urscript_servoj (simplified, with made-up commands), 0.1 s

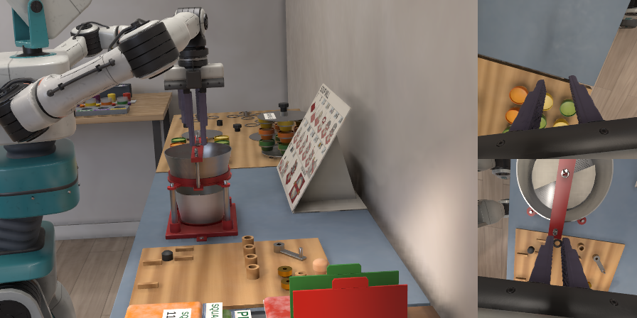R joints 118 37 -96 106 -66 94 -10, 406 -138 238, 0 0 -100, 98 -20 0, 14. L joints 120 60 -117 84 -76 91 -56, 491 409 178, 1 0 -100, -98 -22 -1, 40. Torso joints 375. Base. Camera 150 -1562 571, 23 94 -26, 97 -25 -4
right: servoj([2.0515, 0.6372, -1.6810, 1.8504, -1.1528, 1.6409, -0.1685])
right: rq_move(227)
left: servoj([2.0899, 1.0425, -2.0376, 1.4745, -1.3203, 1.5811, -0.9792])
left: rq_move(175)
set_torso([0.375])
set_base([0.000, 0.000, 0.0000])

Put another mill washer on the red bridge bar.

right: servoj([2.0508, 0.6225, -1.6738, 1.8589, -1.1446, 1.6325, -0.1446])
right: rq_move(255)
set_base([0.000, 0.000, -0.0004])
